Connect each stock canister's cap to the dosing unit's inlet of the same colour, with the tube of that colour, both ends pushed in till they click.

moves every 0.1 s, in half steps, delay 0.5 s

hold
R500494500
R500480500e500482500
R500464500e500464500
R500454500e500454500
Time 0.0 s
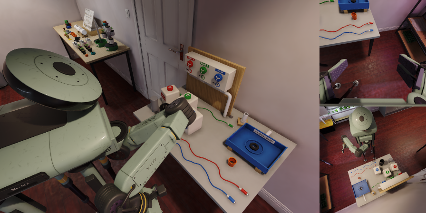C542 R498657294561578513535489407120e511608360

R500452500e499454502
R500454500e500456500
R500466500e503460499
R500484500
hold
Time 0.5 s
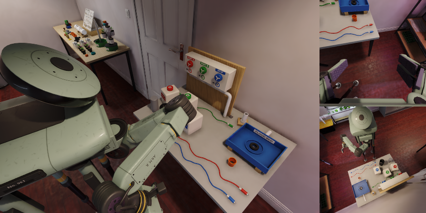C542 R498649294561578513535489407120e511602360

hold
hold
hold
R521508524493492502497
R545518547485484506491
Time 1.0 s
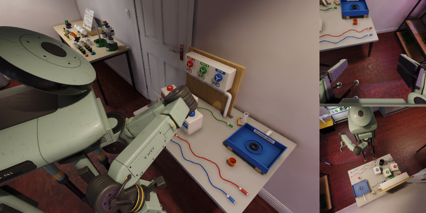C542 R498643294561578513535489407120e511594360

R571530566476478509500e527558615
R586538571466476512492e519574644
R597542575461474514500e491568664
R598540573461474514492e473572656
R596540572466472514500
R597540577470470513492e453562621
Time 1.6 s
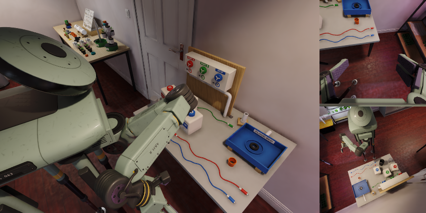C542 R504646300558581512542483411111e514601374

R591534586477468511500e443538599
R584526596487466508492e448532580
R575520603496464505500e458526556
R572516611504460501493
R567508613509460499500
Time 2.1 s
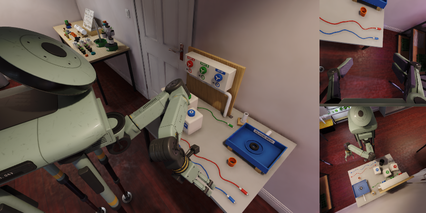C542 R529657319545589496565464433100e508620413

R567504615512458496493
R569502616511460493500
R568502612509462492492
R572506611504462493500
R576510608501464496492
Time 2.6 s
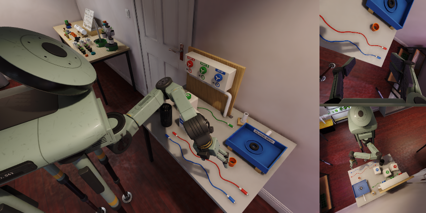C542 R552663349540591506586464464085e496625428

R578518606496464501500
R577524604491464503493
R573534603487462506500e518536496
R569540601486462510492e528532486
R564548599487460513500e535530478
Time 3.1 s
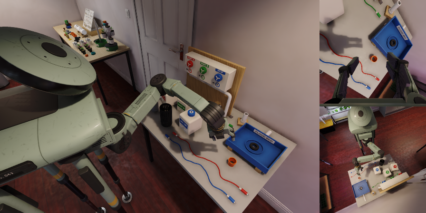C542 R569664376539589523592462491073e491625433

R561550601489458513492e545526467
R556552597493460515500e549520455
R550554591496462513496
R538558568499470510500
R528560543500480506500
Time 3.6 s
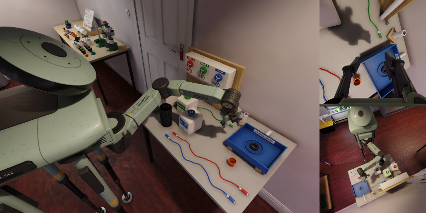C542 R589674407522594525591471531057e496632431

R515554518
R508546503501498498500
R503532497
R501520496
R501508498
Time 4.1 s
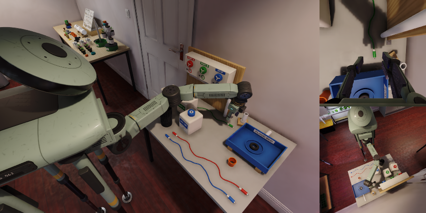C542 R600688427503597524580483557050e509639418

R501502498
hold
hold
hold
hold
